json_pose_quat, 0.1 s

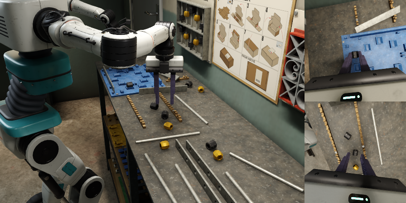R 328 -428 74, 0 0 -100, 69 -72 0, 42. L 551 77 57, 34 -15 -93, -42 -91 0, 26. Base. Camera -365 -1151 552, 59 68 -43, 75 -67 -2
{"right": {"position": [0.328, -0.428, 0.074], "rotation": [0.002, -0.927, -0.374, -0.002], "gripper": 0.042}, "left": {"position": [0.551, 0.077, 0.057], "rotation": [0.040, 0.959, -0.213, 0.185], "gripper": 0.026}, "base": [0.000, 0.000, 0.000]}

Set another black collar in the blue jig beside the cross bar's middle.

{"right": {"position": [0.327, -0.430, 0.068], "rotation": [-0.001, -0.929, -0.370, 0.002]}, "left": {"gripper": 0.016}}
